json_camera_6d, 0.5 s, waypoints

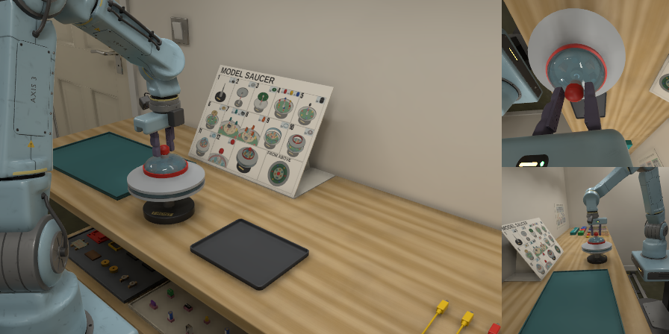R -190 -48 1054, 1 91 41, 59 -33 73, 32. Base. Camera 552, 0 -91 -41
{"arm": {"position": [-0.190, -0.048, 1.054], "rotation": [-0.805, -0.238, 0.544, 0.594, -0.333, 0.733], "gripper": 0.032}, "base": [0.000, 0.000, 0.000]}

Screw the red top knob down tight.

{"arm": {"position": [-0.205, -0.048, 1.055], "rotation": [-0.915, 0.168, -0.366, -0.403, -0.375, 0.835], "gripper": 0.032}, "base": [0.000, 0.000, 0.000]}
